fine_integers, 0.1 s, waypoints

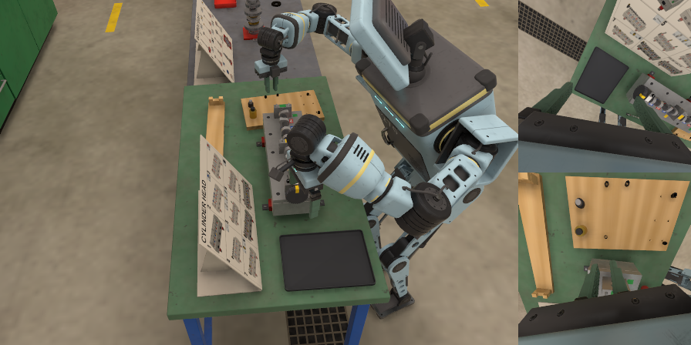R 375 -446 184, 0 0 -100, -100 -5 0, 20. L 549 212 338, 0 0 -100, 0 -100 0, 110. Base. Camera 895 898 1229, -22 -66 -72, -93 36 -4
37479,-44592,18379,-22721,21644,-6,2006,54920,21190,33842,31399,2,9,11000,0,0,0

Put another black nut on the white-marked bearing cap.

36895,-45694,15450,-22482,21962,-26,2006,54862,21183,33860,31415,9,-6,11000,21,-61,-3
